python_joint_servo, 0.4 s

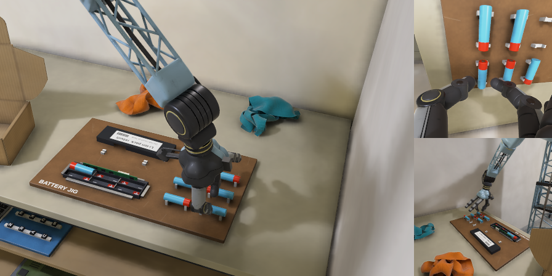R joints -3 103 -45 101 -46 -48 63, 492 -374 71, 17 -15 -97, 98 -11 19, 27, tips 0 -26 176, 30 124 157, 0 24 178, -30 124 157. Torso joints 932. Camera -275 -498 839, 78 14 -61, 21 -98 4
arm.servo_j([-0.057, 1.796, -0.780, 1.759, -0.801, -0.833, 1.101])
arm.gripper.move(0.027)
arm.move_thumb(0.000, -0.026, 0.176)
arm.move_index(0.030, 0.124, 0.157)
arm.move_middle(0.000, 0.024, 0.178)
arm.move_ring(-0.030, 0.124, 0.157)
torso.move(0.932)

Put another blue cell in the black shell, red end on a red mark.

arm.servo_j([-0.031, 1.823, -0.767, 1.697, -0.817, -0.808, 1.119])
arm.move_index(0.030, 0.125, 0.157)
arm.move_ring(-0.030, 0.125, 0.156)
